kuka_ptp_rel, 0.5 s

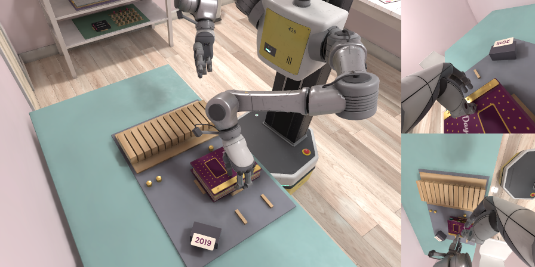R joints 128 64 -112 118 -76 28 26, 555 -3 231, 62 76 -18, -11 -14 -98, 0, tips 17 39 134, 17 63 135, 7 47 80, -11 43 71. L joints 96 57 -96 102 81 -103 143, 675 306 64, -2 1 -100, -14 -99 0, 35, tips 14 -23 134, 26 -74 136, 6 -74 136, -11 -43 71. Torso joints 520. Base. Camera 1092 633 853, -43 -51 -75, -77 64 1

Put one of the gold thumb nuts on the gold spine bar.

R: PTP_REL {A1 0.03, A2 -0.04, A3 -0.10, A4 0.10, A5 -0.22, A6 -0.12, A7 0.23}
L: PTP_REL {A1 10.07, A2 0.89, A3 -4.88, A4 -1.45, A5 6.87, A6 0.23, A7 -3.47}
L: GRIP(30.6)
L: SET_thumb({thumb_x 0.9, thumb_y -4.3, thumb_z 0.0})
SET_torso({t1 1.0})
